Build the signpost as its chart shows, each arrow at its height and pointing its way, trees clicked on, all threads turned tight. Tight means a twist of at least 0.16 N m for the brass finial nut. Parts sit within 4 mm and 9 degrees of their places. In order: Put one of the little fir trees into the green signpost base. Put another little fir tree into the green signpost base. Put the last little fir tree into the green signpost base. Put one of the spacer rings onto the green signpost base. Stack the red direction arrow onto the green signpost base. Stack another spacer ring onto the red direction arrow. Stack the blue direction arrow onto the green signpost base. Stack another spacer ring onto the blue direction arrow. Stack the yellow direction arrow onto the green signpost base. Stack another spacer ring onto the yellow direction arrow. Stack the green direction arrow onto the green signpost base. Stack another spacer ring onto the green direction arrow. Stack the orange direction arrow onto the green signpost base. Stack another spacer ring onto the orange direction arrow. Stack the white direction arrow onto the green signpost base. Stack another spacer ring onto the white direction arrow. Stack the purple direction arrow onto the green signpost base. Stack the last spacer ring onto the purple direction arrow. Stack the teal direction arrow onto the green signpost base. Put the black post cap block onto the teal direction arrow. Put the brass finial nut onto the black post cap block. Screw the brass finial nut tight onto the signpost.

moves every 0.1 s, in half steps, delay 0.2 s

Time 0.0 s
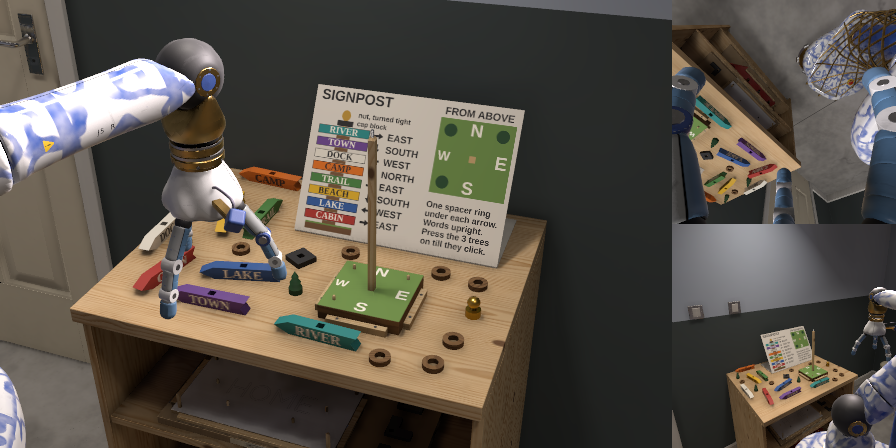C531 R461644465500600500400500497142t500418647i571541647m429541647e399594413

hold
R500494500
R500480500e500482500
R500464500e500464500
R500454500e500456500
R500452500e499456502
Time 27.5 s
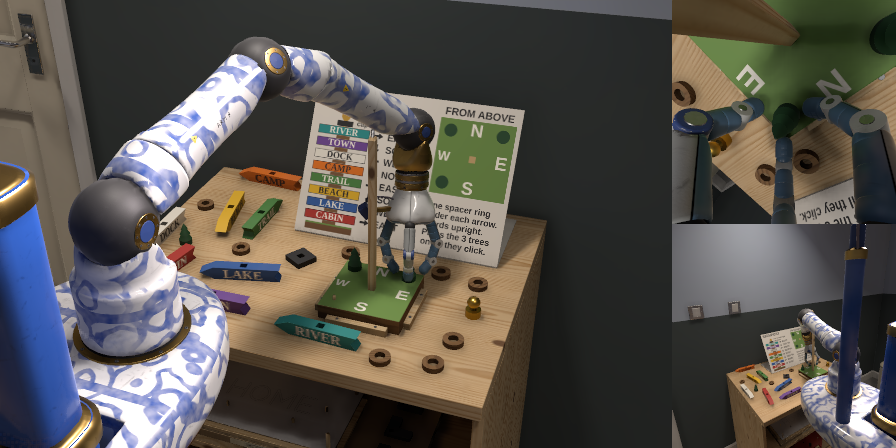C531 R529716572496596473510527596042t500471646i525514646m475515646e470614553

R485452523502498501500
R469446538502496501500t500499500i501501500m499500500
R446452550503488504500
R430460559506480506500e451468509
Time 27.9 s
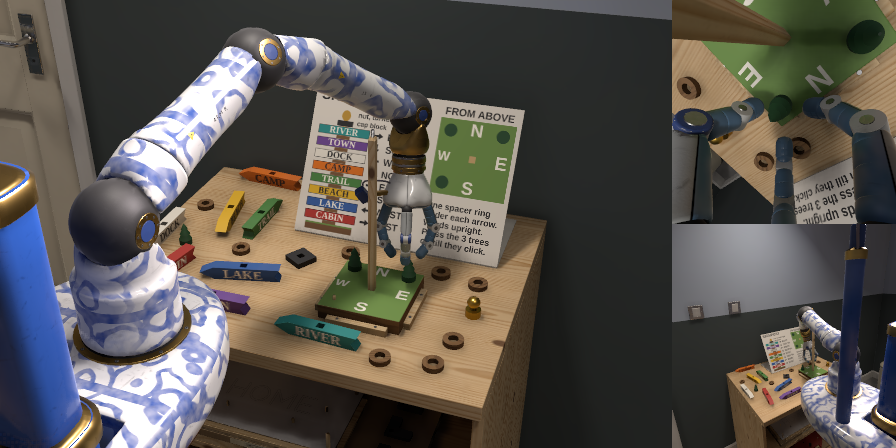C531 R526708576497597474509526596042t500471646i525514646m475515646e468611553

R419470562509476505500e447468509
R413478561509474505500e449472508
R409484556508474507500
R405490550508476507500
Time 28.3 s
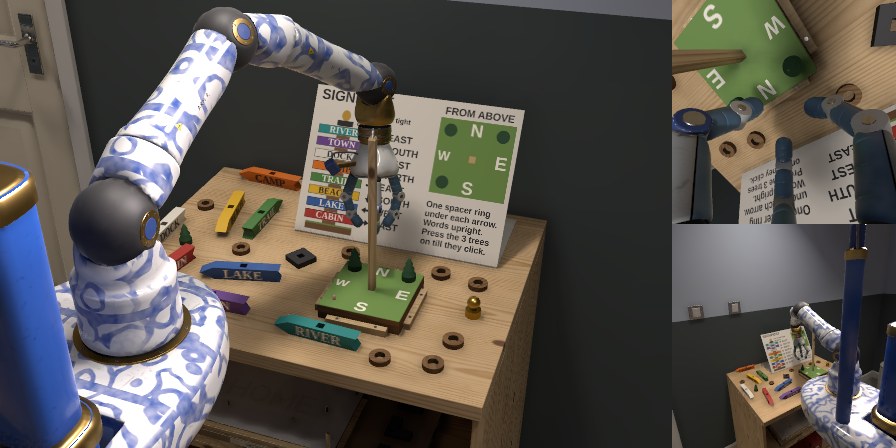C531 R510700589498598478493521597043t500470646i526515646m474515647e458603555

R400494543509476505500
R397500536507474504500
R396504531507474504500
R396504526509474505500e444476494
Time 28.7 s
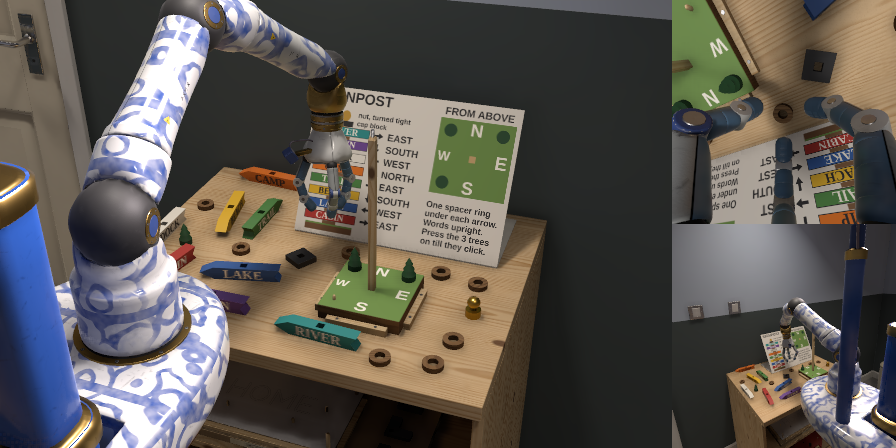C531 R489698600498599484474515595044t500470646i526515646m474515647e447597555

R393504523510474503500
R392506520508474502500
R394506521508476502500
R396506522508476502500
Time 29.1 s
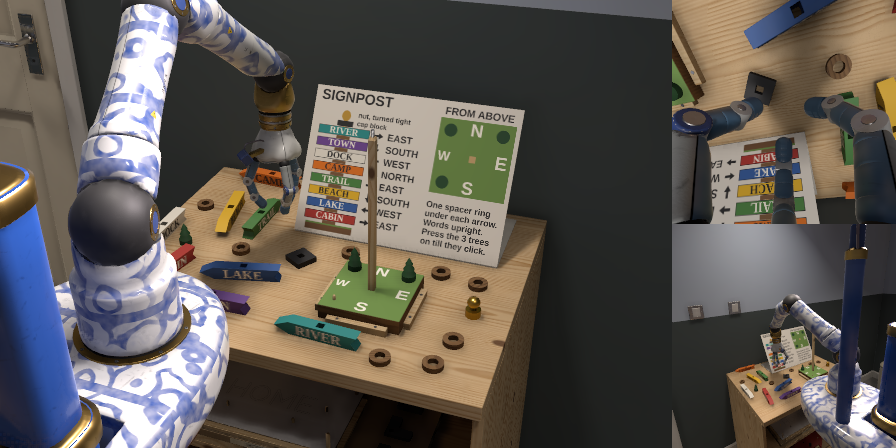C531 R465699605499599490455508589044t500470646i526515646m474515647e434591554

R395504523508474502500
R392504524506474501500
R394506525506474501500
R401510525507478499500e453508499
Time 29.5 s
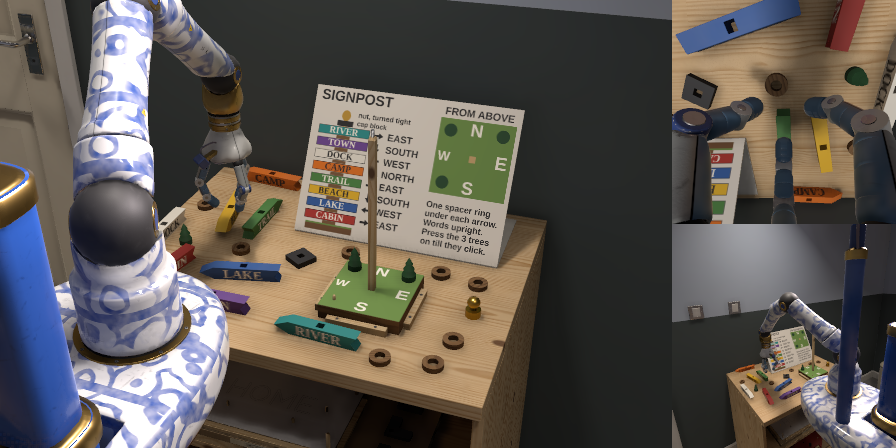C531 R442701610499600495438503579044t500470646i526515646m474515647e424588552

R418520520506486501500e457516503
R439528514503494502500
R468532507
R486532504
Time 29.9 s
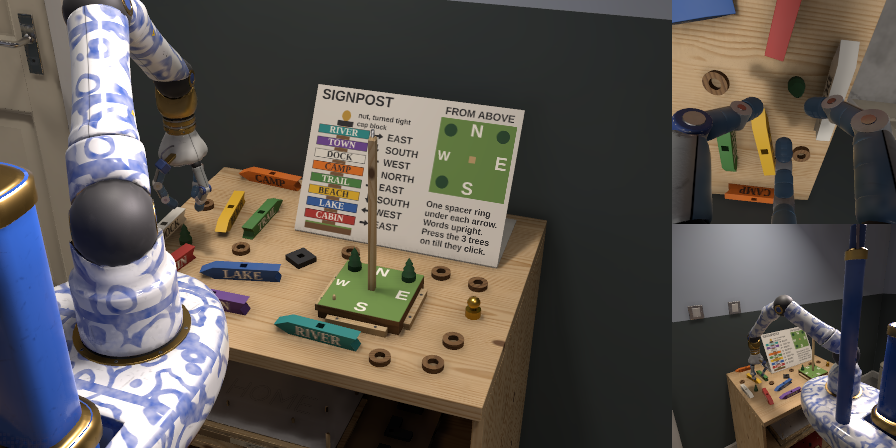C531 R422704615499600499428500570044t500470646i526515646m474515647e414590552

R497520501500500500500
hold
hold
R500498500
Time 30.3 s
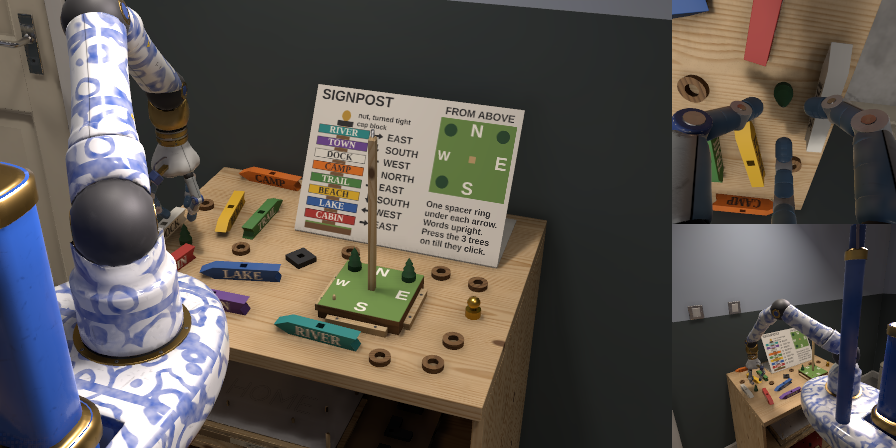C531 R419710616499600499428500569044t500470646i526515646m474515647e412595554

R500500500
R500512500
R500528500
R502540501
R500546500
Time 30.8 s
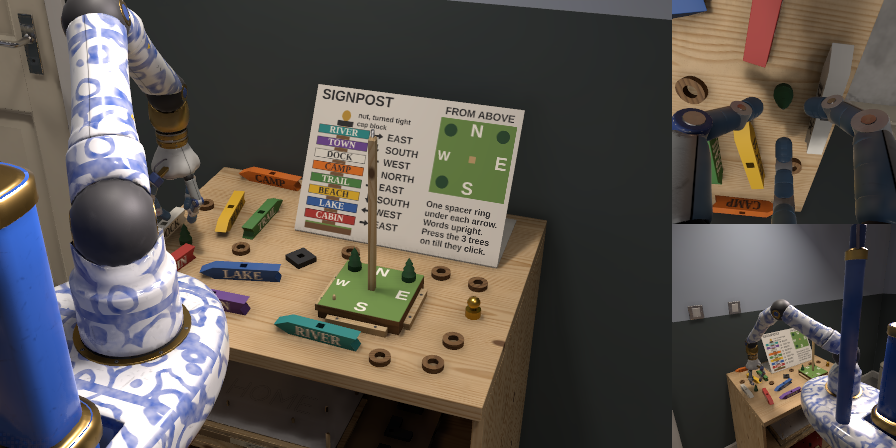C531 R419711616499600499428500569044t500470646i526515646m474515647e412595554

R500542500
R500532500t500502500i498499500m502499500
R501522498t500507500i493496500m507496500
R501512498t500511500i490494500m510494500
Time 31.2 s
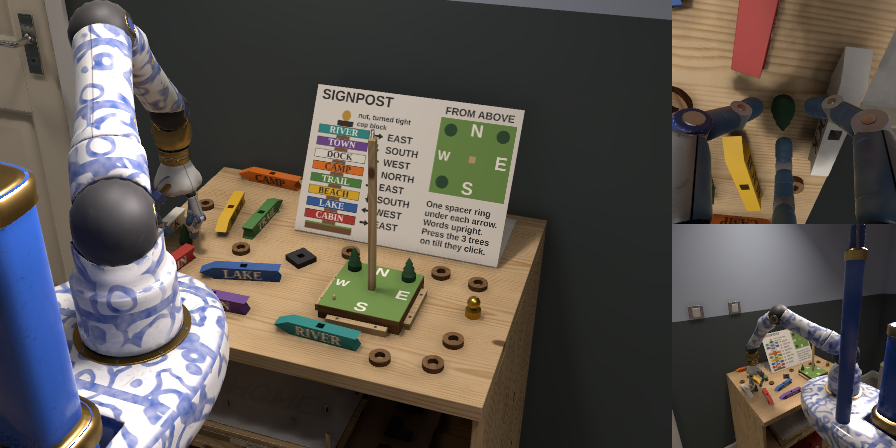C531 R419721616499600499428500569044t500470646i526515646m474515647e413601558

R500506500t500511500i490494500m510494500
R500502500t500511500i490494500m510494500
Rt500501500i497498499m503498499
Rt500504498i493496496m507496496
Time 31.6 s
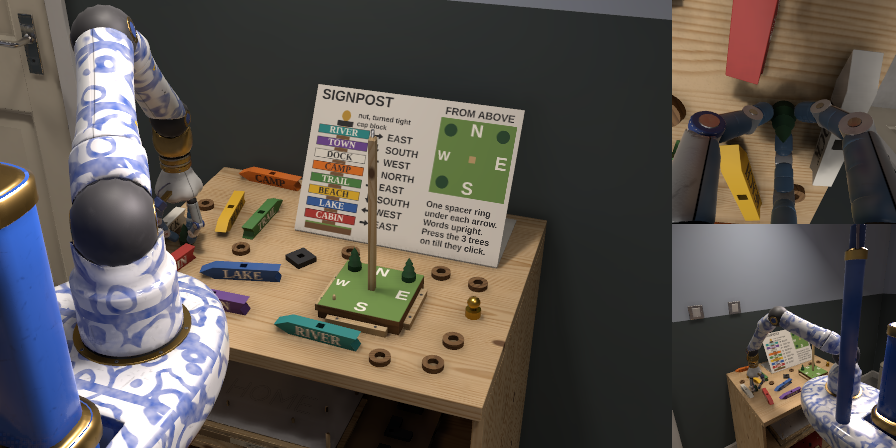C531 R419723616499600499428500569021t500482646i516509647m484509647e413603559

hold
Rt500507498i493496497m508496497
Rm507497498
hold
Rm507496497
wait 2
R500484500
R504464497
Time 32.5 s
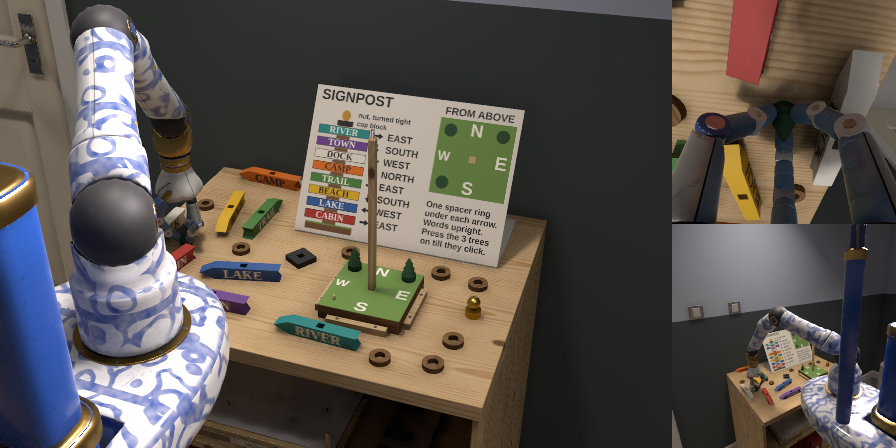C531 R419723616499600499428500569016t500484647i514508646m486508647e413603559

R513450489t500506497i493496497m507495496
R528446479t500507496i491495496m509494495
R549452461500498500500
R569462447500496500500t500509496i489494494m511493494e531448469
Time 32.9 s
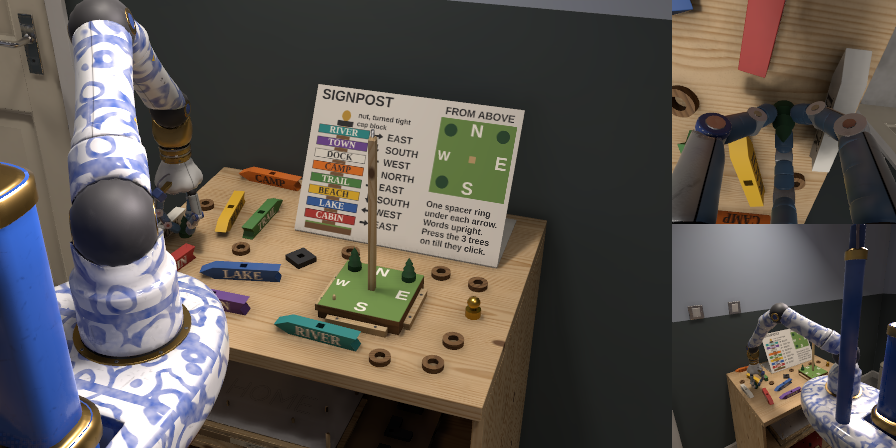C531 R420717615499600499428500569016t500484647i514508646m486508647e413598556

R581472438498496499500
R583480434498496499500t500510495i488493493m513492493
R586484433497494501500t500511495i487492493m514491492
R587486432t500512494i486492492m515491491
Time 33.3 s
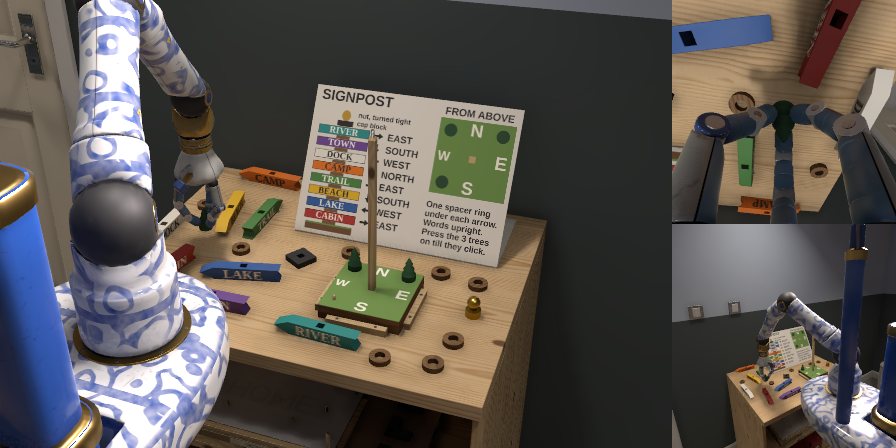C531 R434708604499600500426499568015t500484646i513507646m486508646e420586549

R587486432498496499500i485491492m516490491
R587486432498494499500
R587486432498496499500e543478472
R587486432498496499500e541480472
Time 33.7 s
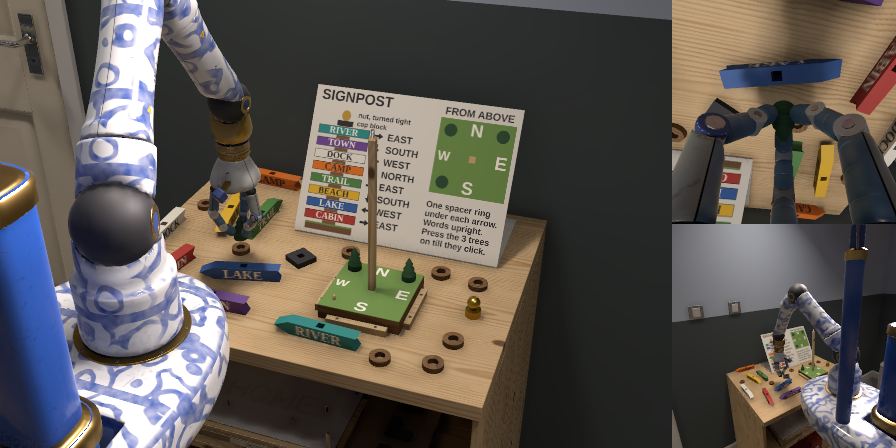C531 R454704589499600500424499565014t500484646i513507646m487507646e433578543

R586486433498494499500
R588488433
R587492432498496499500
R583498434498496499500
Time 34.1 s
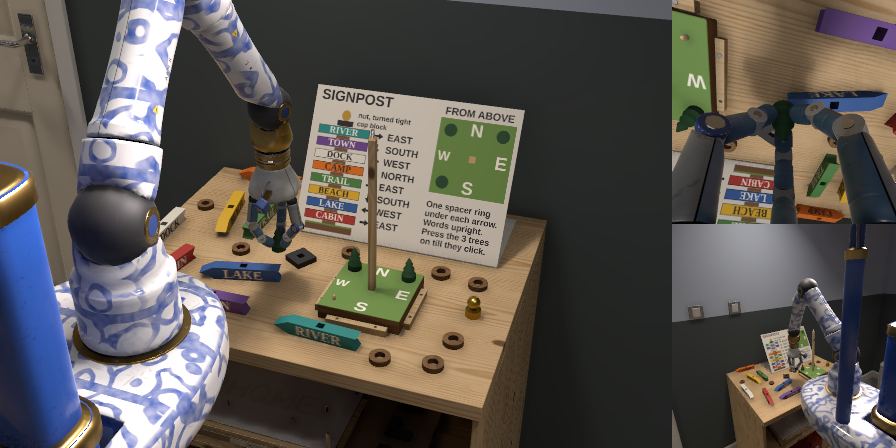C531 R473701574499600500421500562014t500484646i513507646m487507646e443573536

R571508443498496499500
R554520457
R533528475
R516530488
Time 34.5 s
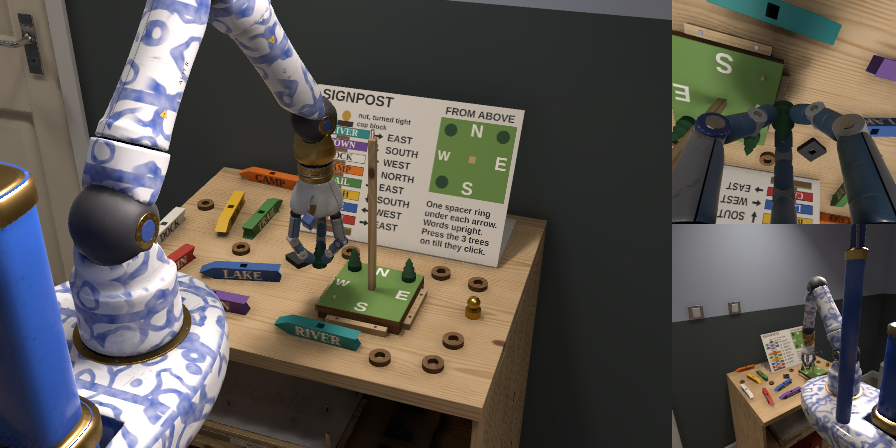C531 R491701560499600499420500559014t500484646i513507646m487507646e454573530

R504518497
R500506500
hold
hold
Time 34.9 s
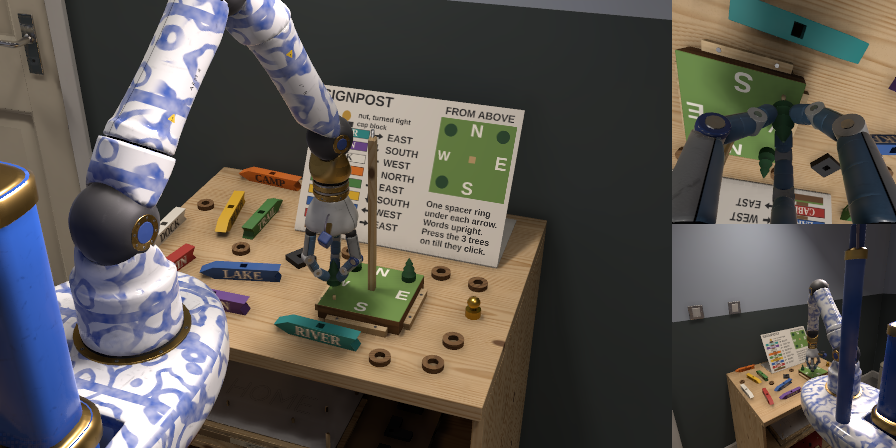C531 R495707557500600499419500559014t500484646i513507646m487507646e460576531

R500506500502500501500
R500514500501500503500
R501518498501500503500
R500520500
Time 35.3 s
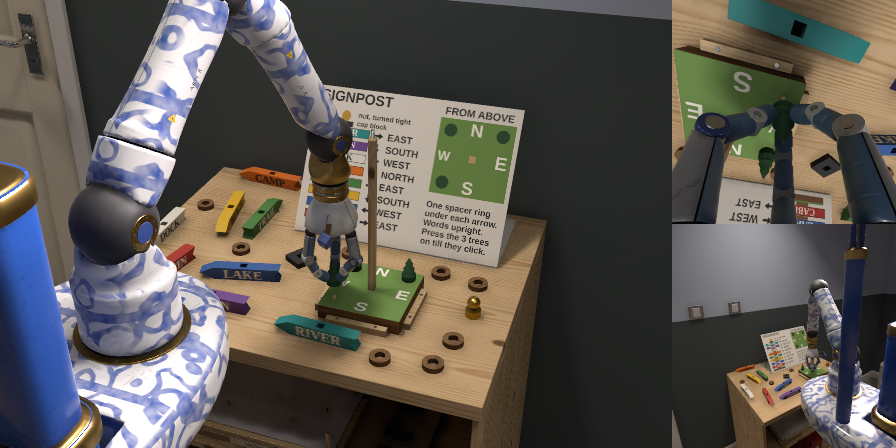C531 R495708557500600499419500559014t500484646i513507646m487507646e460576531

R500522500
R500520500e507514513
R500518500e505514512
R500516500
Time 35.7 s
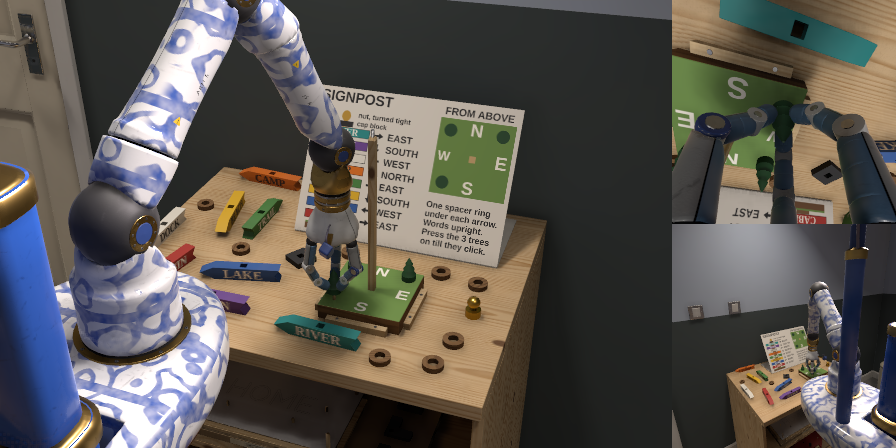C531 R495712557498600500419499559014t500484646i513507646m487507646e463579532

R500516500
R500516500
R500520500
R500524500
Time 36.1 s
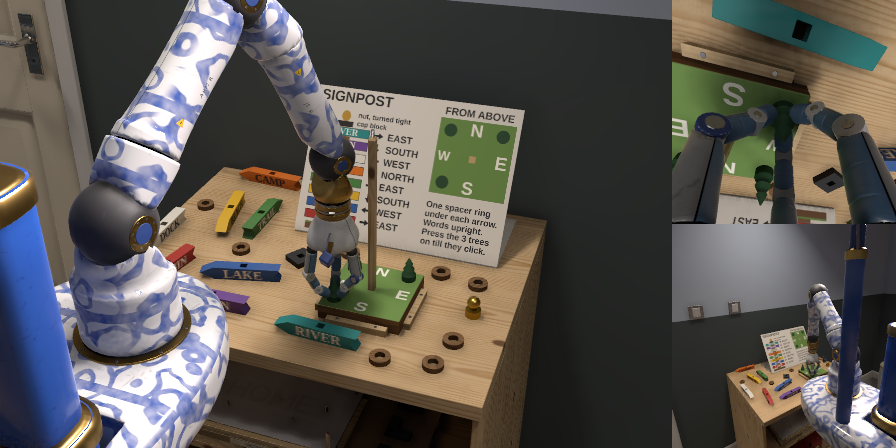C531 R495715557498600500419499559014t500484646i513507646m487507646e464581534

hold
R499522502499500502500t500508497i488494494m511494494
Rt500504499i494497498m506497498
hold
R499520502
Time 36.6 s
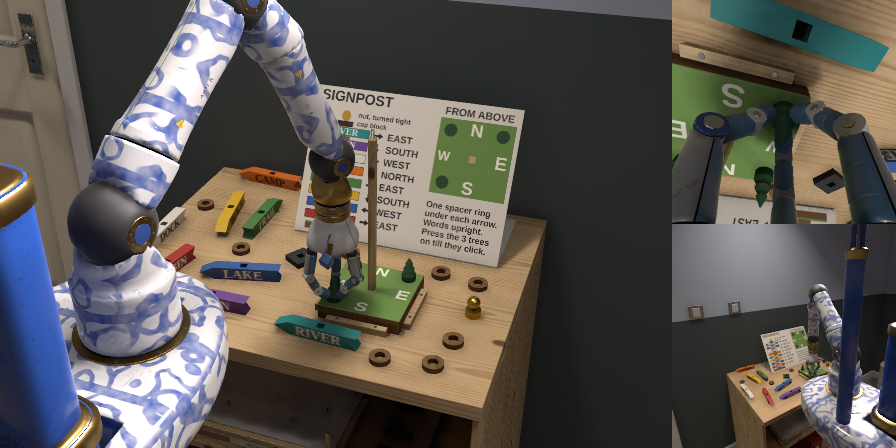C531 R495716557498600500420499559014t500484646i513507646m487507645e465581534

R499510502
R499498502
R500494500
R500492500t500506498i492497497m507496497
R500492500t500507497i491496495m508496495
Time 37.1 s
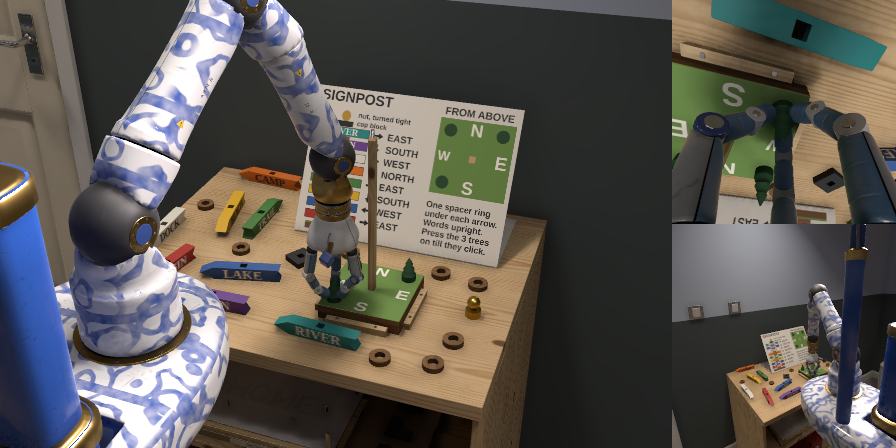C531 R495715557498600500420499559016t500483646i514507647m487507646e464581534

Rt500508497i490495495m510495495
R500496500t500508496i489495494m511494494
Rt500509496i489494494m512494494
Rt500510495i488493493m513493492
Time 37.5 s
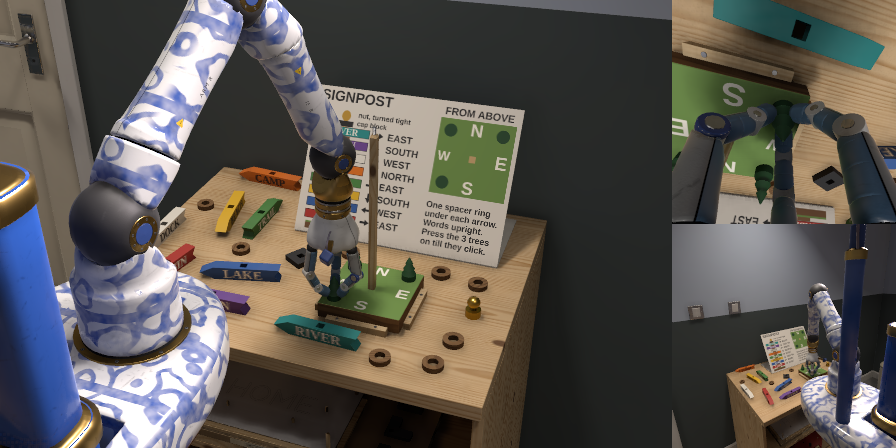C531 R495715557498600500420499559015t500484646i513507646m487507647e464581534

R500502500i487493492m514492492
R500506500t500508496i489494494m511494494
R500504500t500503499i496498498m504498498
R500502500t500499500i501500500m499500500
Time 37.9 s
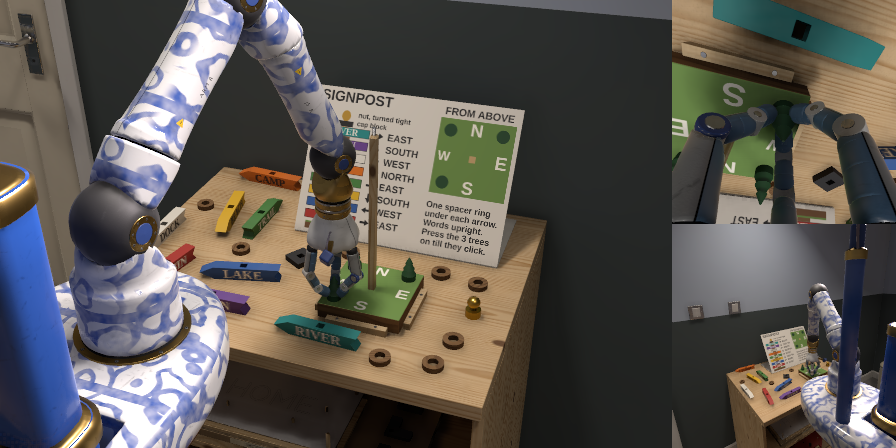C531 R495715557498600500420499559014t500484646i513507646m487507646e464581534

Rt500498500i501501500m498501500
R500500500t500498500i501501500m498501500
Rt500498500i502501500m498501500
Rt500494500i505503500m494503500
Rt500489500i510506500m490506500
Rt500491500
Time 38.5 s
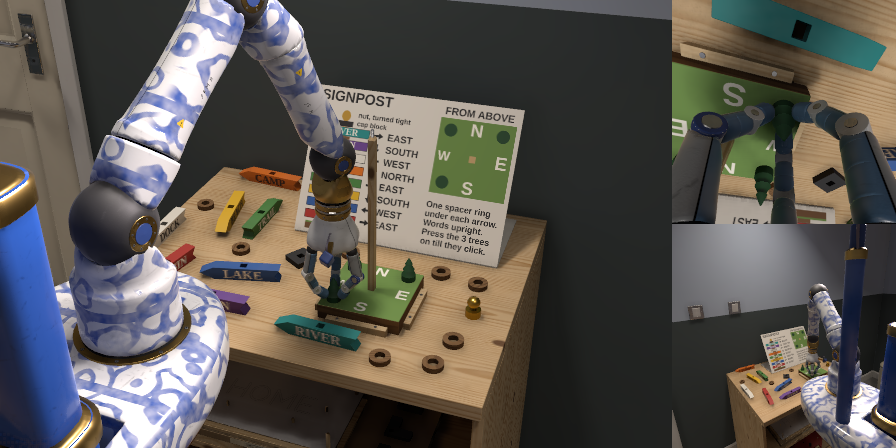C531 R495715557498600500420499559020t500481646i516508647m485509646e465581534

Rt500495500
Ri502502500
hold
hold
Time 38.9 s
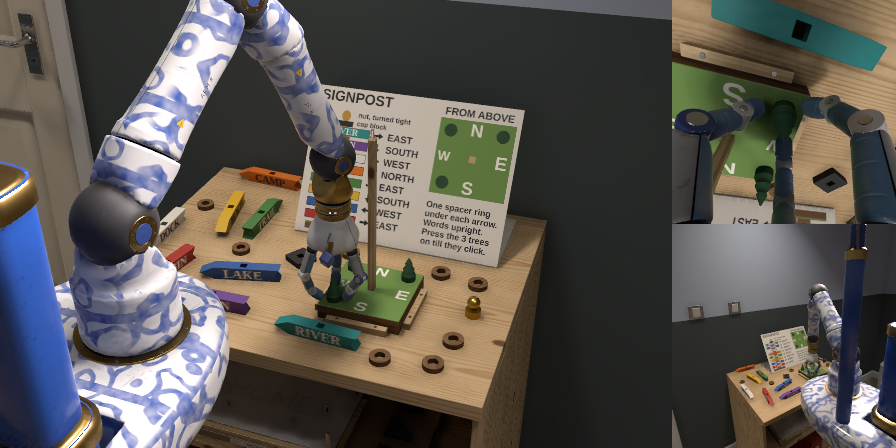C531 R495715557498600500420499559041t500471646i525513647m476514646e465581534

R500484500
R501466498
R506452490
R510444478500496500500t500497500i503502500m498502500
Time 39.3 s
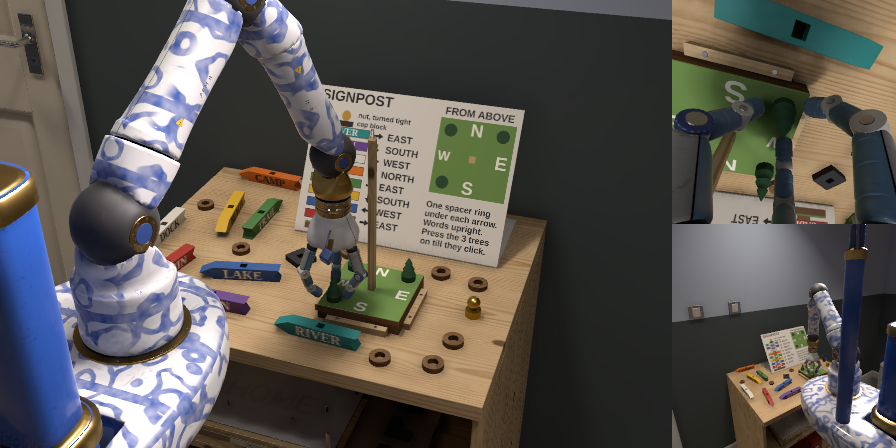C531 R495713557498600500419499559042t500471646i525514647m475514646e464580533

R515452460500488500500t500493500i506504500m494503500
R521466446500482500500
R531478433500474500500m496502500
R540484429500466500500e519488458
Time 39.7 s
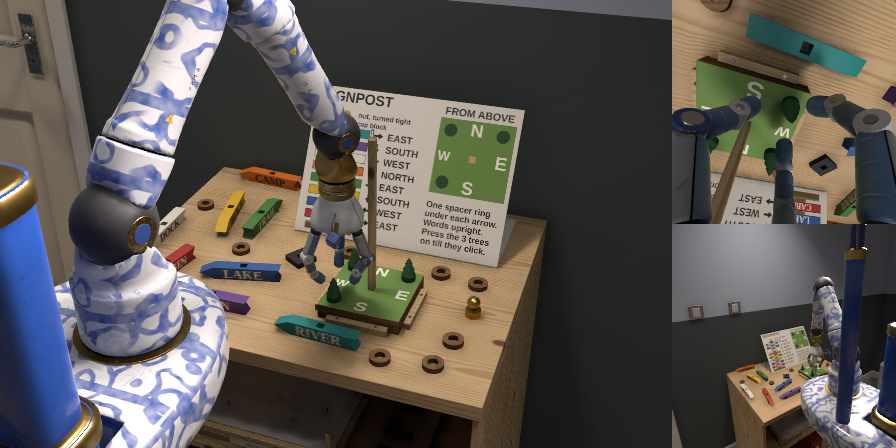C531 R498702550498600500416499554050t500467647i529517647m472516647e461573526

R548492431500464500500
R557498436498466499500
R558508441498468499500
R551520446500470500500
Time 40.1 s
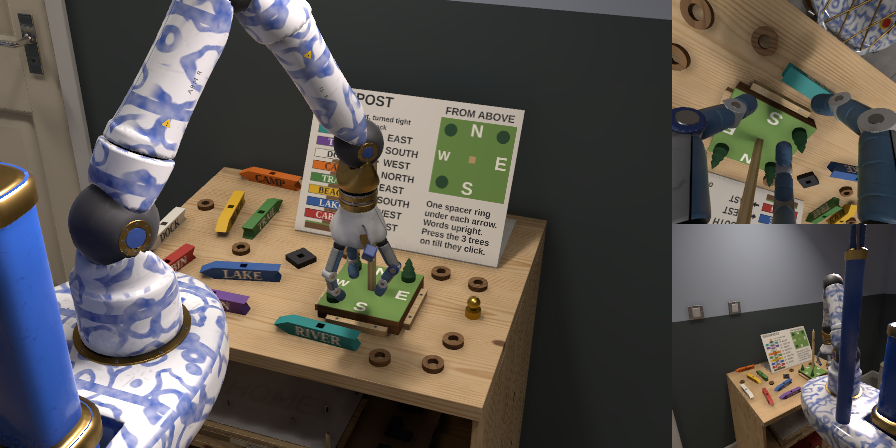C531 R508700535498600501405498532056t500464646i531518647m469518647e465570516

R537534459501478498500
R524542474499486497500e543524485
R513540489e539524488
R505534496e530520492
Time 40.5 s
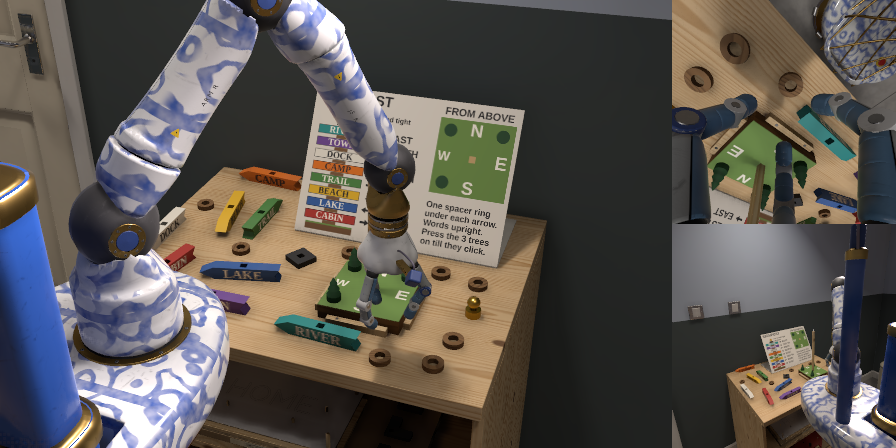C531 R518705525499600501401499513056t500464646i531518647m469518647e475573509

R500520500e515512497
Re505504498
R498500499
hold
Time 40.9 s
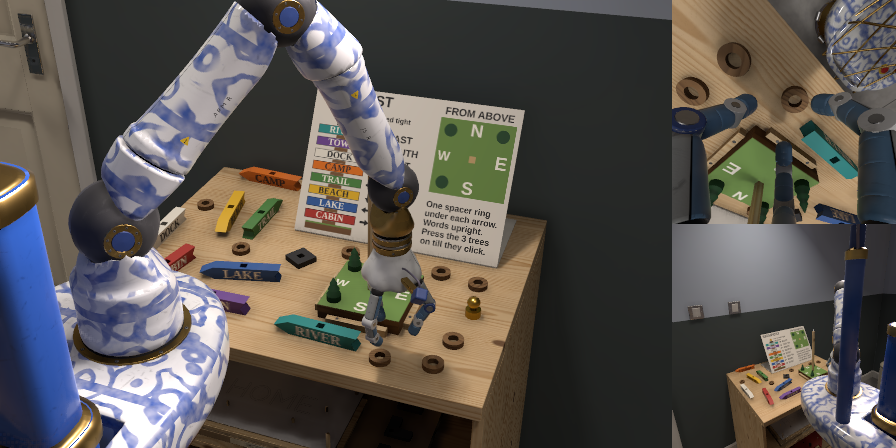C531 R519711524499600500401499511056t500464646i531518647m469518647e482578508

R500502500
R500512500
R500526500
R500540500
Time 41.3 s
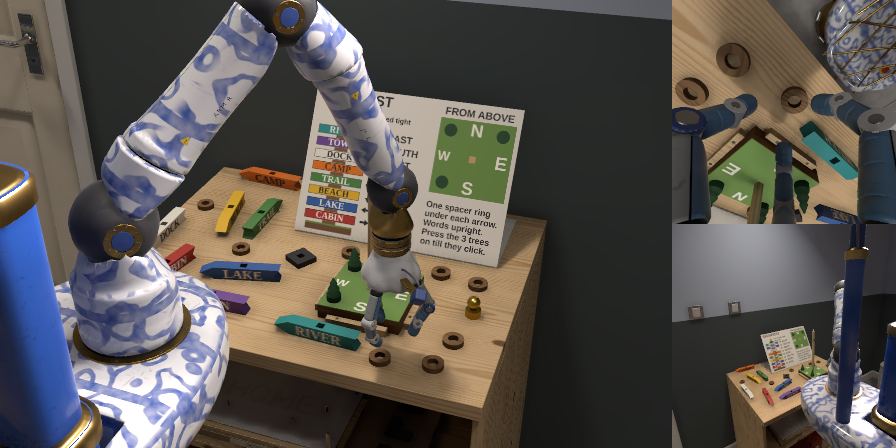C531 R519712523499600500401499511056t500464646i531518647m469518647e482578507

R500546500
R500542500
R500534500t500503500i497498500m502499500
R500522500t500508500i493495500m507496500
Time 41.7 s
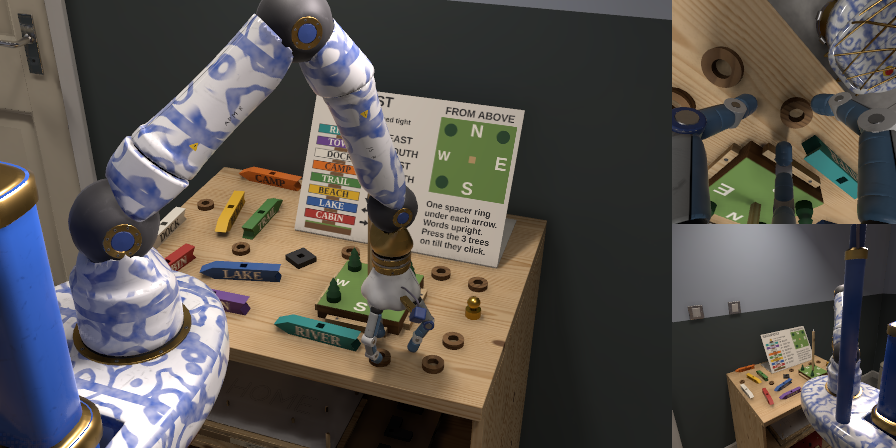C531 R519721523499600500401499511056t500464646i531518647m469518647e487583509

R500512500t500512500i490494500m510494500
Rt500505500i496497500m505497500
Rt500503499i494497498m505497498
Rt500507497i489494496m510495496
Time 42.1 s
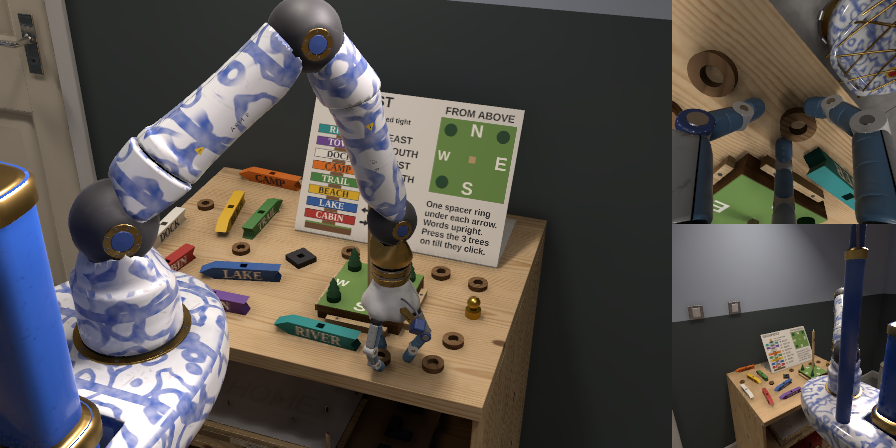C531 R519725523499600500401499511039t500473647i524514647m475514647e490587510

Rt500509497i488493495m512494495
Rm509495497
Rt500496502i504502503m496502503
Rt500496502i505503503m495503503
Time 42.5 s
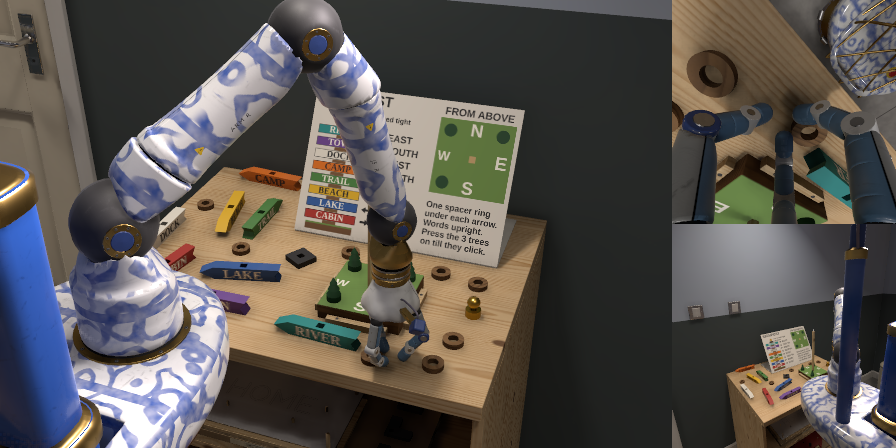C531 R519725523500600500401500511019t500481644i514508643m486509643e490587510

Rt500500501i500500501m500500501
Rt500499501i501501501m499501501
Rt500502499i497498499m503498499
R500498500t500498501i504502502m497502502
R500484500t500499501
R500464500
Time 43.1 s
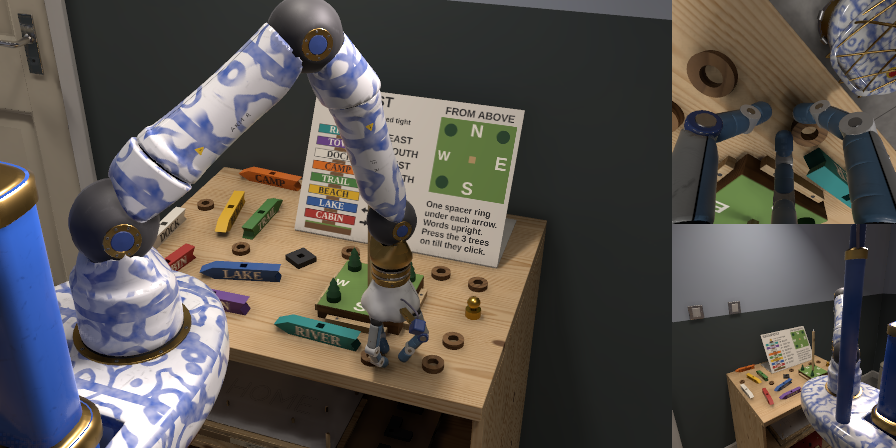C531 R519725523500600500401500511023t500479646i516509645m484510645e490587510

R499434502
R497410505500504500500
R496398511499510502500
R498396515499514502500
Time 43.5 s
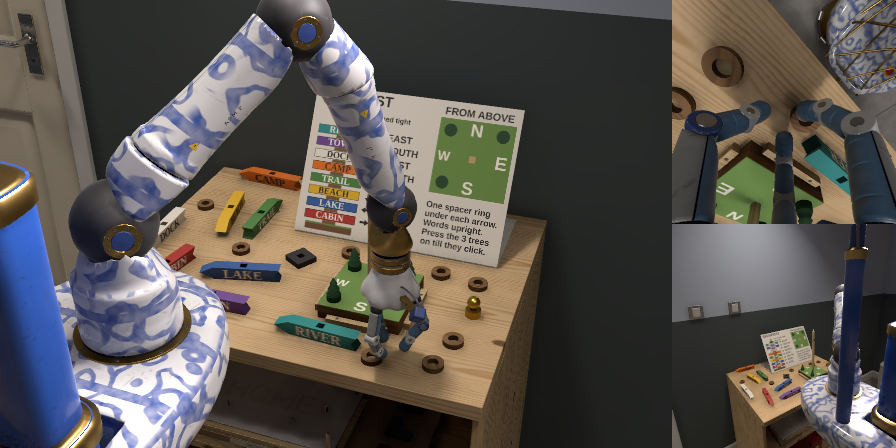C531 R519717524500600500401500511028t500478647i519511647m481511647e485581508

R499392518499518502500
R498394520499518502500
R496396523499518502500
R497396526497518501500
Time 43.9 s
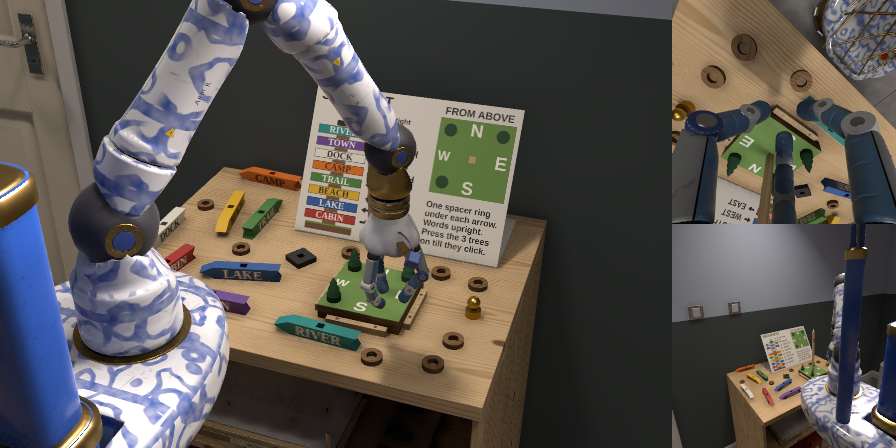C531 R518694527500600500402500521028t500478647i519511647m481511647e471568504

R496394528497518501500
R497394530499518502500
R497396533499518502500
R497398537499518502500
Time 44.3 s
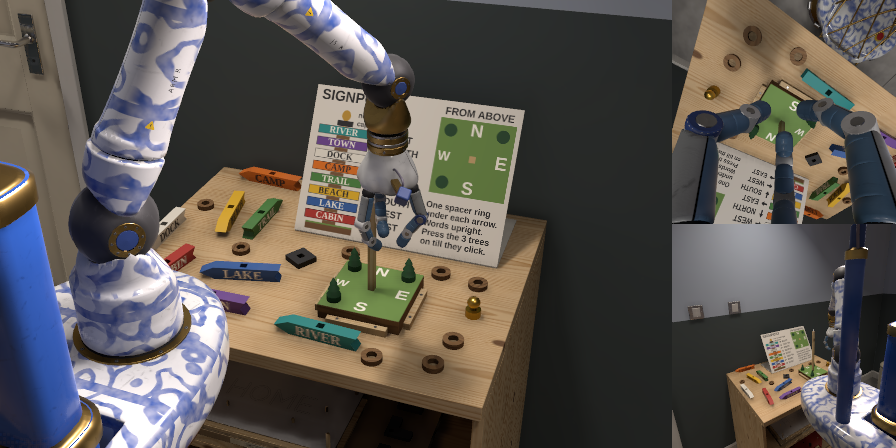C531 R517671532500600499406500534028t500478647i519511647m481511647e458561501

R496402544497520501500
R497406551497518501500
R495412562499518502500
R494422568499518502500
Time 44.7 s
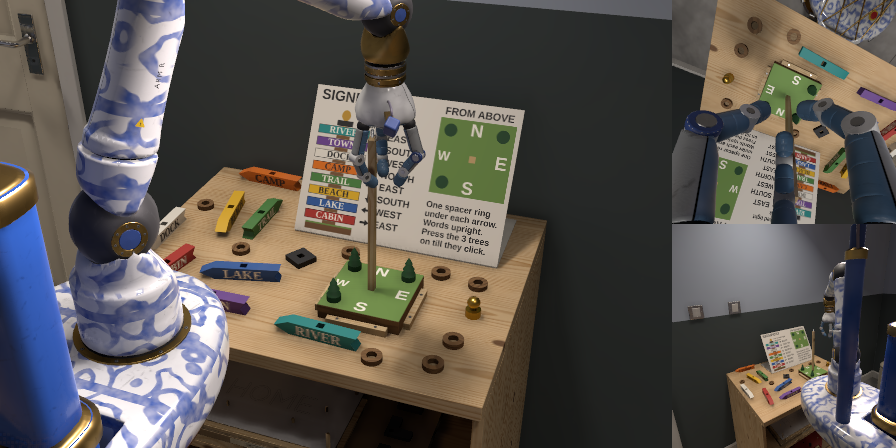C531 R516648540500600498412501547028t500478647i519511647m481511647e451559499

R494440572500514500500
R494462572500508500500
R494486559500504500500
R498504540
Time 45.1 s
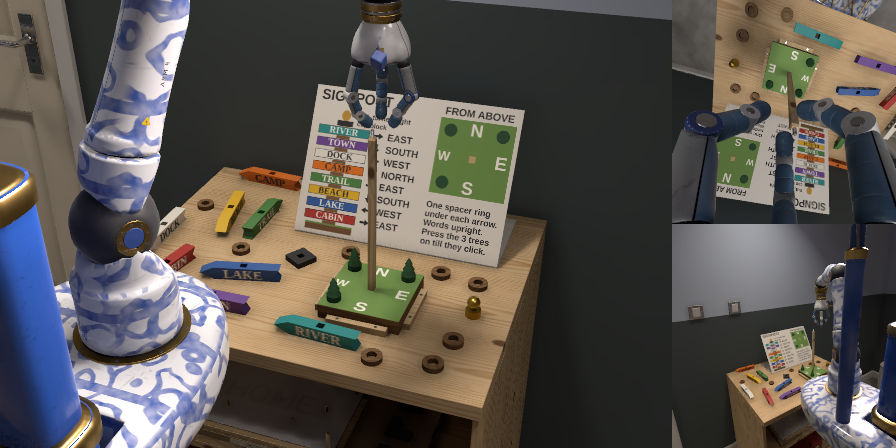C531 R515631554499600497418501557028t500478647i519511647m481511647e452560504

R500506521
hold
hold
R498500499500500500500
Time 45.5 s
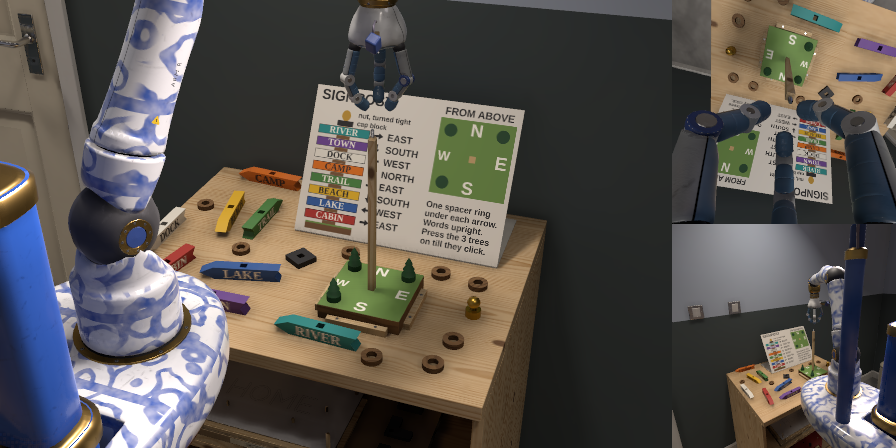C531 R514630563499600497419501559028t500478647i519511647m481511647e455563509

R500502500
R505508498501500494500
R510516494504500489500
R510524494505500487500
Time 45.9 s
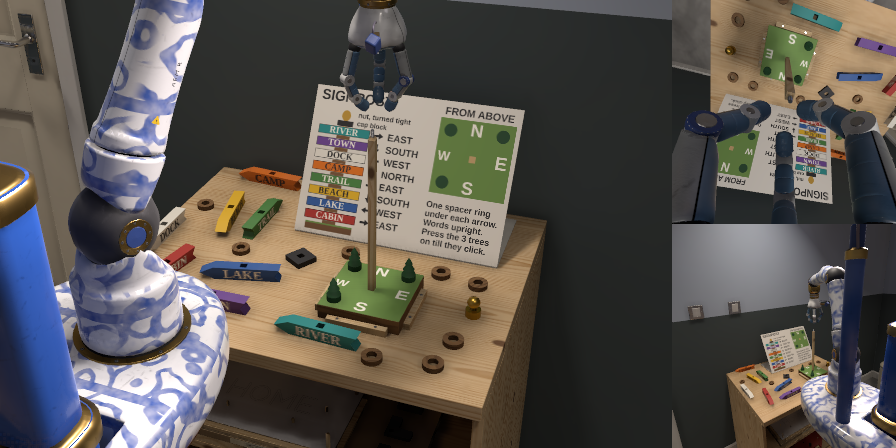C531 R514631563500600497419502559028t500478647i519511647m481511647e455563509

R510530494502500488500
R506534497500500491500
R501536498
R501538498
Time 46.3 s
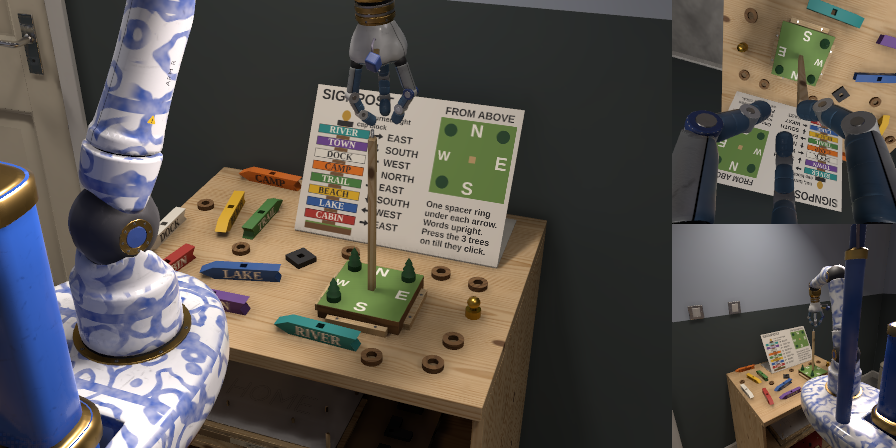C531 R517637562509600499420507559028t500478647i519511647m481511647e453561507

R500538500502500501500
R503538499506500506500
R504538497511498513500
R504540497517498523500
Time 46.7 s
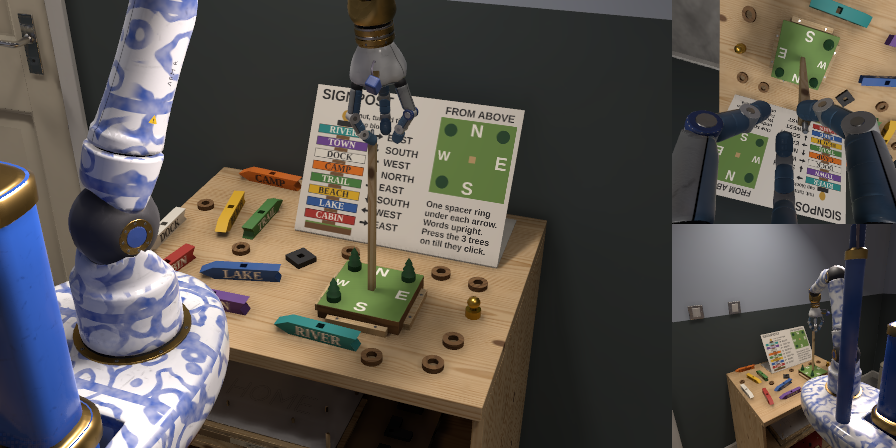C531 R517645562509600500420507559028t500478647i519511647m481511647e453562508

R504540497519498527500
R504538497521498528500
R504538497521498528500
R505544496521498528500
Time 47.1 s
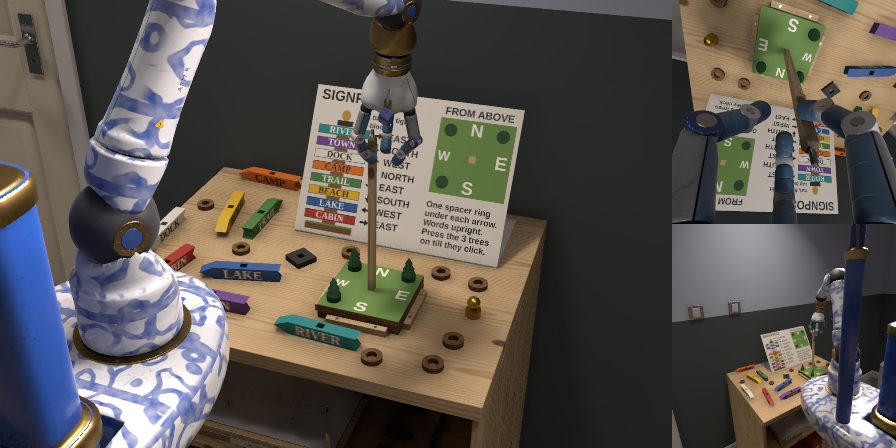C531 R517654562492599513420486558028t500478647i519511647m481511647e460564507

R504550497518498526500
R503570499512500516500
R500588500
R498596499502500501500
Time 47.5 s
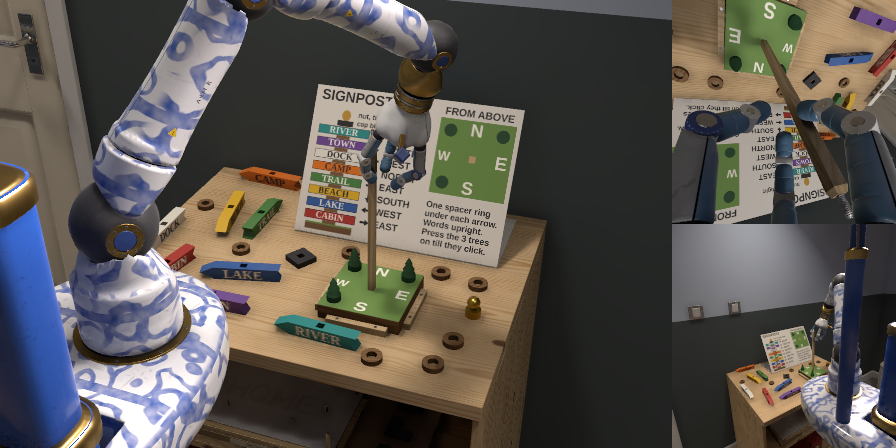C531 R518664562473593526424463553028t500478647i519511647m481511647e471569507

R500594500
R501596498
R500596500
R500594500
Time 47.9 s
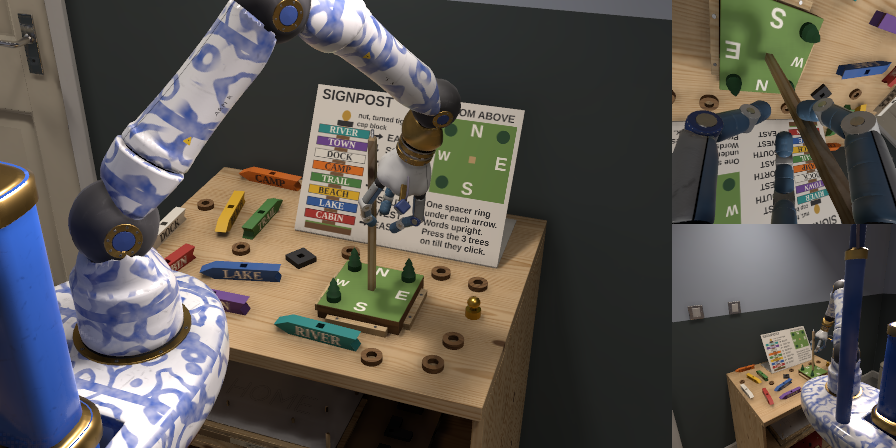C531 R518686562471592527425461553028t500478647i519511647m481511647e480577509

R501594498
R501588498e530548519
R498578499t500498500i502502500m497501500
R498556499t500492500i507504500m493504500
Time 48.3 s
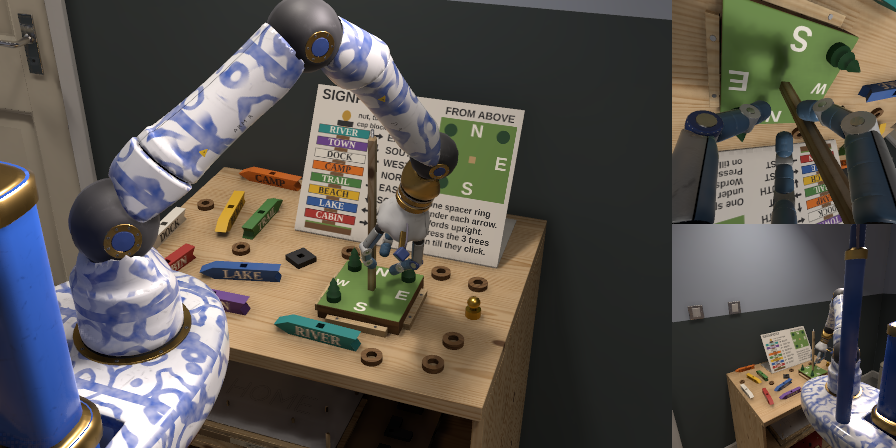C531 R518707562471592527425461553028t500478647i519511647m481511647e489588512

R500532500t500490500i509505500m491505500
Rt500489501i507504500
R497508501t500485504
R497502501t500483505
